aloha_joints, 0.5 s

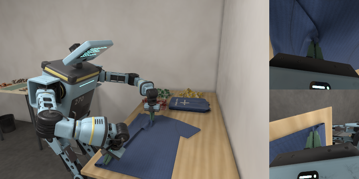R joints 104 48 -100 83 102 -97 -56, 450 -331 854, -48 0 -88, -88 -1 48, 3. L joints 103 29 -91 78 83 -82 -40, 570 176 859, -1 0 -100, 100 1 -1, 4. Torso joints 436. Base. Camera 854 -949 1448, -33 90 -29, 94 33 -5
[1.792, 0.512, -1.590, 1.370, 1.443, -1.437, -0.696, 0.04, 1.821, 0.838, -1.738, 1.447, 1.788, -1.688, -0.973, 0.03, 0.436, 0.000, 0.000, 0.000]

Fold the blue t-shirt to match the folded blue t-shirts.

[1.788, 0.407, -1.578, 1.133, 1.493, -1.467, -0.834, 0.01, 1.807, 0.787, -1.739, 1.349, 1.797, -1.714, -1.017, 0.01, 0.437, 0.000, 0.000, 0.000]
